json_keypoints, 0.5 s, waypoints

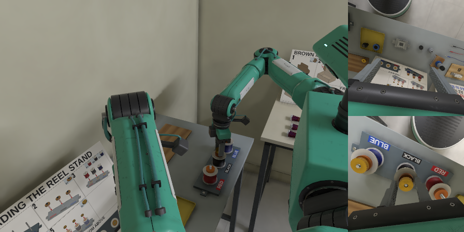R 405 -226 899, 0 1 -100, -49 87 1, 40. L 464 285 1168, 0 0 -100, 0 100 0, 110. Base. Camera 228 643 1644, 33 -77 -55, -93 -37 -3
{"right": {"points": [404.1, -227.2, 1018.5, 419.3, -252.3, 898.4, 390.0, -200.1, 898.7]}, "left": {"points": [464.5, 285.4, 1288.4, 464.3, 350.4, 1168.3, 464.3, 220.4, 1168.4]}, "base": [0.0, 0.0, 0.000]}

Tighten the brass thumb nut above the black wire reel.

{"right": {"points": [403.8, -227.6, 1018.2, 417.6, -239.3, 898.2, 391.1, -213.6, 898.3]}, "left": {"points": [464.5, 285.5, 1288.4, 464.3, 350.5, 1168.4, 464.4, 220.5, 1168.5]}}
